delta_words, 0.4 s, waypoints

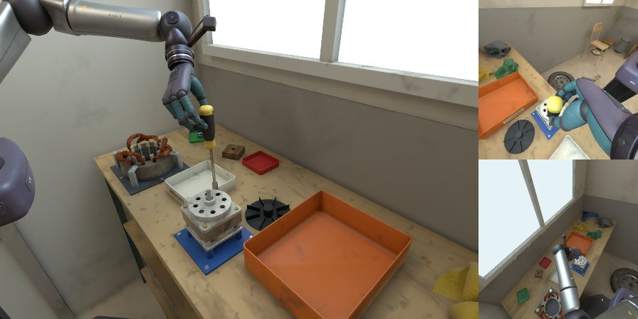R -91 237 567, 45 89 -13, -37 5 -93, 26, tips 13 24 126, 23 65 124, 4 65 125, -10 40 66, -22 39 59. Base. Camera 1360, -3 51 86, 100 5 0

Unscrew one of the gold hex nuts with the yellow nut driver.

R right 1 near 1 tipaway 1 cw 1 tipleft 7 close 15t503513498i499488496m500499500r500500500l500500499
